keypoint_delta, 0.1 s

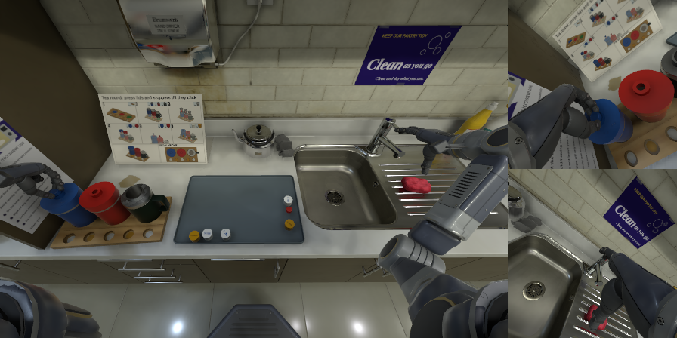R 484 427 428, 0 98 21, -1 -21 98, 96, tips -12 -11 117, 26 138 102, 4 140 113, -16 134 108, -36 121 88. L -603 478 330, 0 100 0, 0 0 -100, 14, tips 16 -31 125, 24 -60 125, 6 -61 125, -10 -43 56, -22 -42 51. Base. Head 0 49. Camera 651, 0 75 66, 100 0 0

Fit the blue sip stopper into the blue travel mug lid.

R500500500500500500500500500i500501499m499500500r500499500l500500500 L500501500500500496500499505t500502500i499498500m500498500r500500500l501500501 B500500500
